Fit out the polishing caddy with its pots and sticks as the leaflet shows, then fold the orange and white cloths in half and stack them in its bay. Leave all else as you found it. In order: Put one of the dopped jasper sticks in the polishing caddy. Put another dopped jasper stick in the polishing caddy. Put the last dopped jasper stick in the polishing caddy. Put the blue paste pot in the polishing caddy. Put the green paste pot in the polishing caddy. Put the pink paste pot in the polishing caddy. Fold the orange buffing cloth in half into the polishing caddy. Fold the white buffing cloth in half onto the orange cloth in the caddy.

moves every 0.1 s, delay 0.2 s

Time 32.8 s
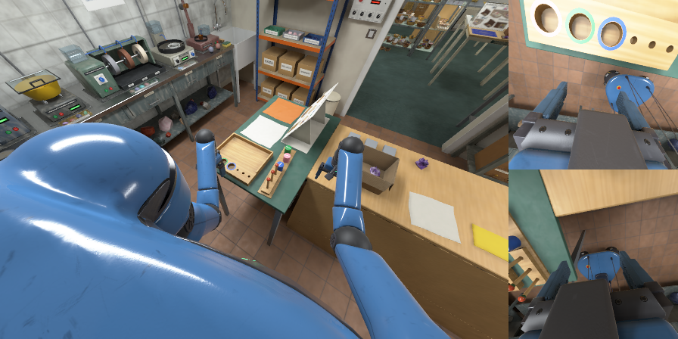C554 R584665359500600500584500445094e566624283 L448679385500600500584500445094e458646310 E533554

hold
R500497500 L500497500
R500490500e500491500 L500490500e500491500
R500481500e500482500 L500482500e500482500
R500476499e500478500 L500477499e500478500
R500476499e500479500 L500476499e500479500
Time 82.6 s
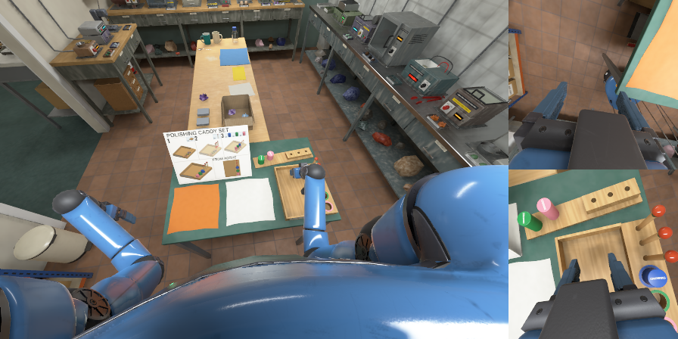C557 R551690380493584554599500513055e550651271 L359679306500600500598500521094e419645259 E488557

R455502529500493500500
R456502530500494500500
R457502529500494501500
R459502527500494501500
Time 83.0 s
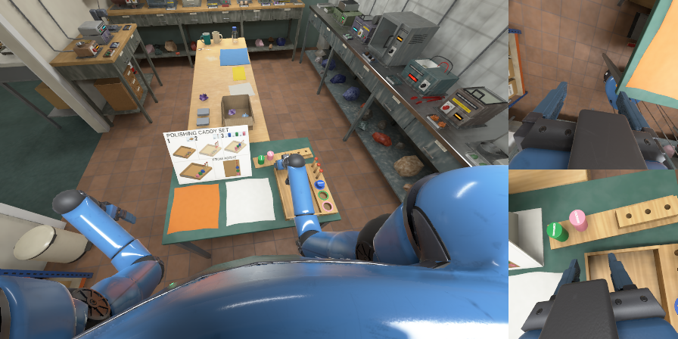C557 R529692395488584553597499523055e547648285 L359679306500600500598500521094e419645260 E488557

R466501522501496500500
R477500515501497500500
R487500508
hold
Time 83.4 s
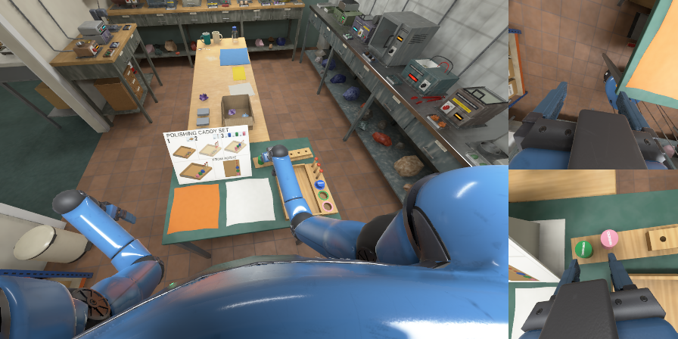C557 R515693404485584552596499529055e542644296 L359679306500600500598500521094e419645259 E488557

hold
hold
hold
R498506502
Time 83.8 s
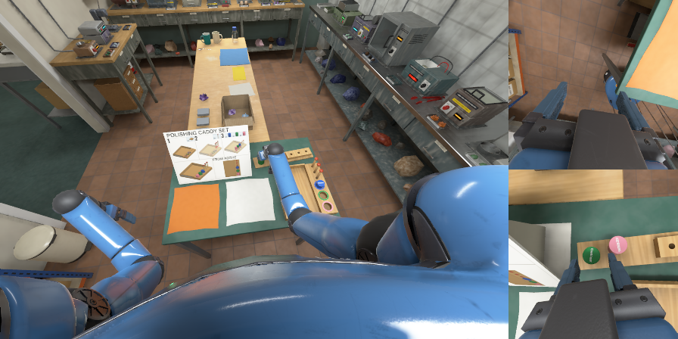C557 R512692406484584552595500530055e541644297 L359679306500600500598500521094e419645260 E488557

R496512504
R494516507
R494518508
R496516508
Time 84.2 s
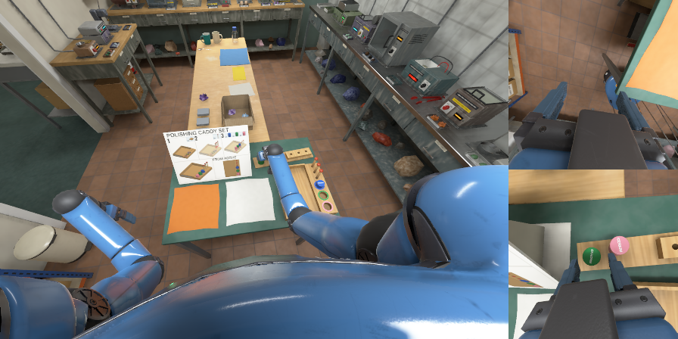C557 R511696407484584552595500530055e540643300 L359679306500600500598500521094e419645260 E488557

R498513508
R498511507
R498509505
hold
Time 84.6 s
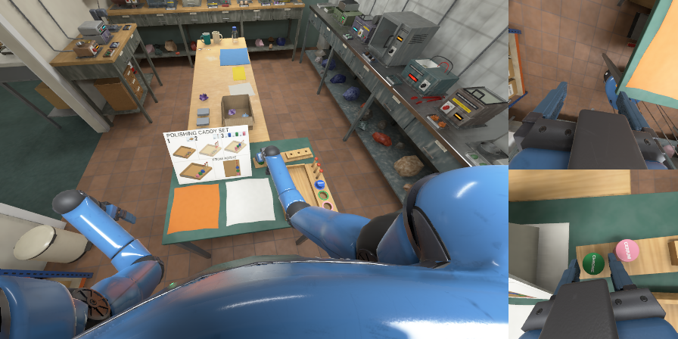C557 R509703411484584552595500530055e539640304 L359679306500600500598500521094e419645259 E488557

R500500501
hold
R501500500500500500460
R500500499500500500460
R500500499500500500460
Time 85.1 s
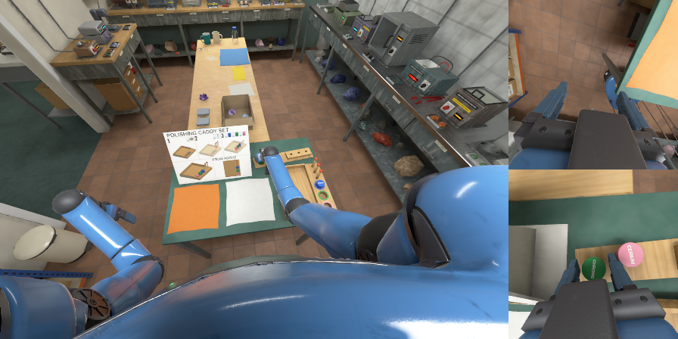C557 R509705412484584552595500530055e539640305 L359679306500600500598500521094e419645260 E488557

hold
hold
R500499500500500500460
R500498500
R500492500
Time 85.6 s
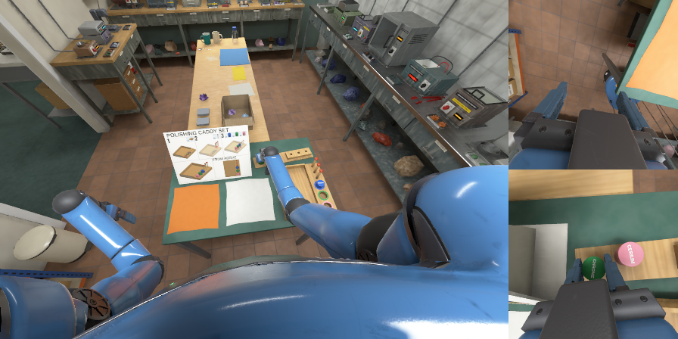C557 R509705412484584552595500530040e539640305 L359679306500600500598500521094e419645259 E488557

R501484500
R504472497
R510465492500499500500
R523476481500498500500
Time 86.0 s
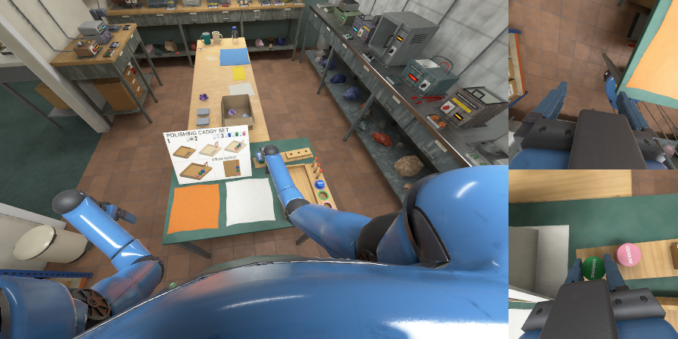C557 R509700412484584552595500530040e539641303 L359679306500600500598500521094e419645259 E488557

R536491471500498500500
R542499466500498500500
R543501465500497500500
R543502465500497500500
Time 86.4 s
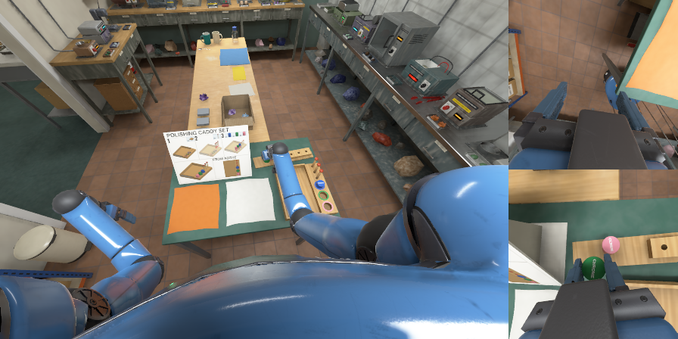C557 R524691400482584552594500533040e546647291 L359679306500600500598500521094e419645259 E488557

R542503465499497500500
R542502466
R542502466500498500500
R543503465500497499500
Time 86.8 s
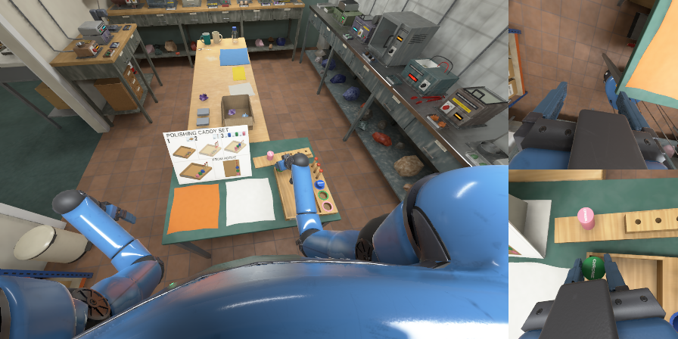C557 R542692385479584551593501537040e550650276 L359679306500600500598500521094e419645259 E488557

R543502465500497499500
R542502465500497500500
R543502466
R543502467500498500500
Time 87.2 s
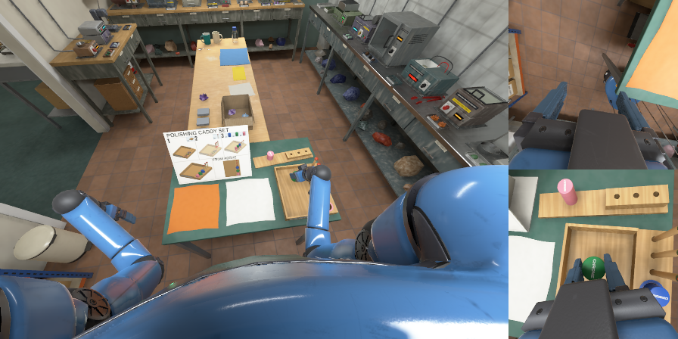C557 R559693372478584550591500541040e550651264 L359679306500600500598500521094e419645260 E488557

R544504469499497499500
R545505476499497499500
R544506482500498500500
R535506490500499500500
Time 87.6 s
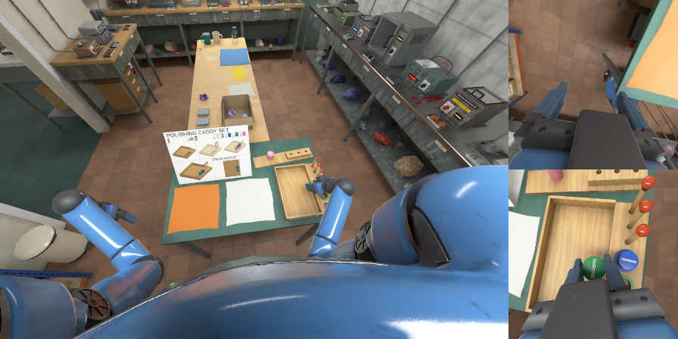C557 R580694357475584549589500545040e550651262 L359679306500600500598500521094e419645260 E488557

R522505495499499500500
R510502498
R503500499
R500499500500500499500
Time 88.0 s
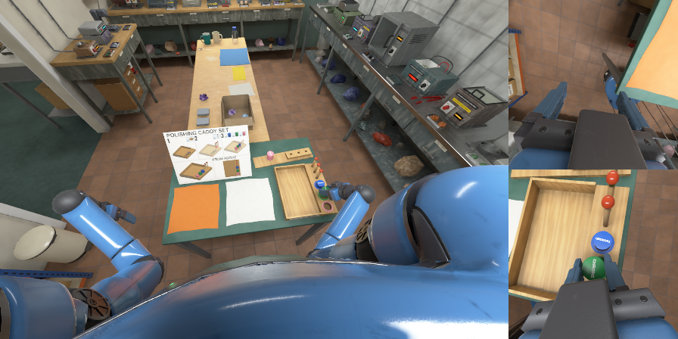C557 R591696354474584548589501547040e552651266 L359679306500600500598500521094e419645259 E488557

hold
R500500500
R500504500
R500509500
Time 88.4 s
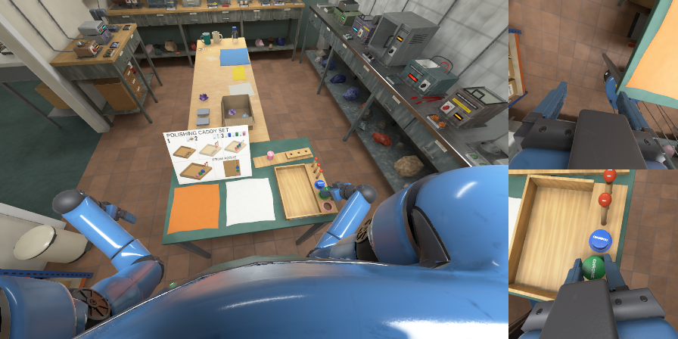C557 R591696354475584548588500547040e553651266 L359679306500600500598500521094e419645260 E488557

R500513500
R500515500
R500514500
R500512499
